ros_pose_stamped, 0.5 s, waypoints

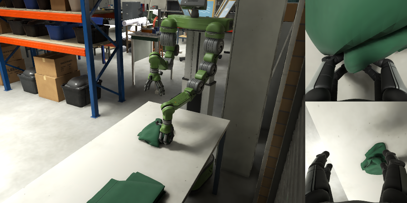R 375 -101 1016, 0 0 -100, 0 100 0, 126, tips 18 -74 147, 18 74 147, -18 74 147, -18 -74 147. L 572 163 773, 1 0 -100, -100 0 -1, 4, tips 18 13 142, 18 -7 140, -18 -8 140, -18 10 140. Base. Camera 1730 977 1702, -71 -57 -41, -63 78 1
right_pose: {position: {x: 0.3754, y: -0.1015, z: 1.0163}, orientation: {x: 0.000, y: -1.000, z: 0.000, w: 0.001}}
right_gripper: {position: 0.1261}
right_thumb: {thumb_x: 0.0184, thumb_y: -0.0738, thumb_z: 0.1467}
right_index: {index_x: 0.0184, index_y: 0.0736, index_z: 0.1467}
right_middle: {middle_x: -0.0184, middle_y: 0.0736, middle_z: 0.1467}
right_ring: {ring_x: -0.0184, ring_y: -0.0736, ring_z: 0.1467}
left_pose: {position: {x: 0.5722, y: 0.1630, z: 0.7728}, orientation: {x: -0.708, y: 0.707, z: -0.003, w: 0.001}}
left_gripper: {position: 0.0045}
left_thumb: {thumb_x: 0.0184, thumb_y: 0.0131, thumb_z: 0.1418}
left_index: {index_x: 0.0184, index_y: -0.0074, index_z: 0.1397}
left_middle: {middle_x: -0.0184, middle_y: -0.0075, middle_z: 0.1396}
left_ring: {ring_x: -0.0184, ring_y: 0.0096, ring_z: 0.1401}
base: {forward: 0.0000, left: 0.0000, turn_left: 0.000}

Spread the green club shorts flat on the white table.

right_pose: {position: {x: 0.3752, y: -0.1015, z: 1.0163}, orientation: {x: 0.000, y: -1.000, z: 0.000, w: 0.000}}
left_pose: {position: {x: 0.5720, y: 0.1630, z: 0.7694}, orientation: {x: -0.707, y: 0.707, z: -0.002, w: 0.001}}
left_gripper: {position: 0.0070}
left_thumb: {thumb_x: 0.0183, thumb_y: 0.0121, thumb_z: 0.1444}
left_index: {index_x: 0.0184, index_y: -0.0115, index_z: 0.1447}
left_middle: {middle_x: -0.0184, middle_y: -0.0103, middle_z: 0.1444}
left_ring: {ring_x: -0.0184, ring_y: 0.0126, ring_z: 0.1449}
